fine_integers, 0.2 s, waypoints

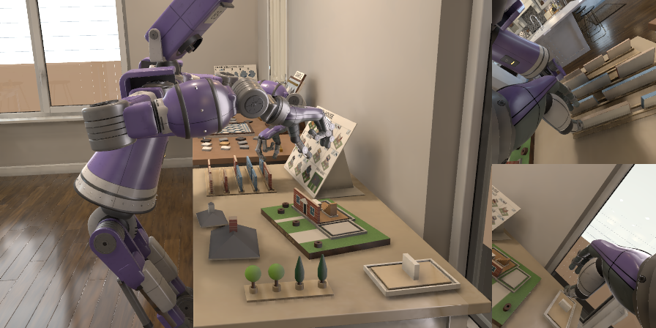R 420 -409 317, 40 14 -91, 85 31 43, 34, tips 15 22 124, 24 71 126, 6 71 126, -10 40 66. L 414 292 115, 0 -1 -100, 98 18 0, 28, tips 15 -26 124, 24 -68 126, 7 -68 126, -10 -41 66. Base. Camera 145 -1501 592, 10 96 -27, 99 -11 -2
41950,-40903,31670,16347,23269,5197,3408,1478,2215,12448,2393,7145,12577,586,7101,12578,-994,3994,6558,41365,29169,11476,20099,23995,-100,2752,1457,-2552,12436,2408,-6798,12566,656,-6811,12560,-1001,-4060,6585,0,0,0

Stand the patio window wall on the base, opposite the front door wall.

41962,-40893,31643,16351,23269,5196,3389,1464,2206,12448,2391,7150,12575,585,7106,12574,-994,4005,6541,41126,30903,10172,21950,22487,53,2770,1468,-2534,12438,2407,-6759,12564,655,-6774,12555,-1000,-4060,6595,-14,14,0
